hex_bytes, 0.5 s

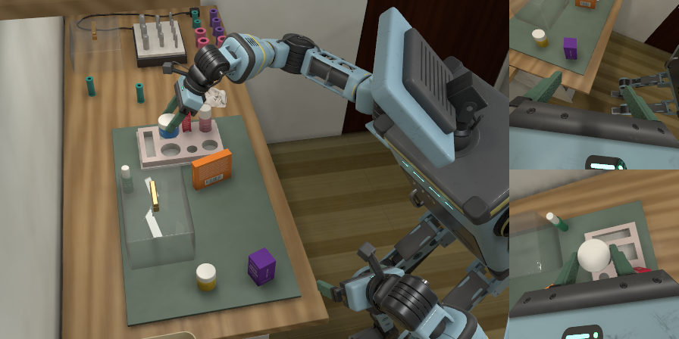R -186 1002 1212, -55 82 -13, -23 0 97, 55. L 229 949 677, -30 66 69, 92 2 38, 110. Base. Camera 1155, 3 70 72, 100 -4 0

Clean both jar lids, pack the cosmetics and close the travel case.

64286CA617FC7FF8098A3800800800800800800000800800800
